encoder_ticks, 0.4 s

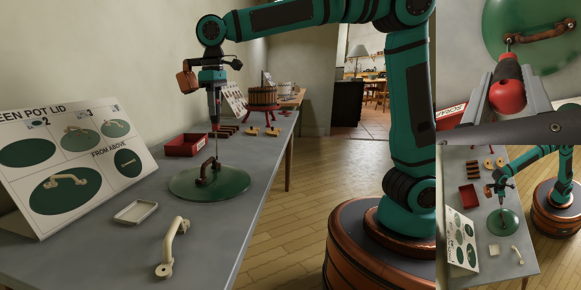R joints 15 9 90 0 81 24, 723 -181 214, 0 0 -100, 63 78 0, 31. Camera 924 527 319, -27 -92 -28, -96 29 -5
2222,2149,3075,2048,2965,2320,31

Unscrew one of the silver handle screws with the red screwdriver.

2218,2154,3069,2045,2972,2936,22
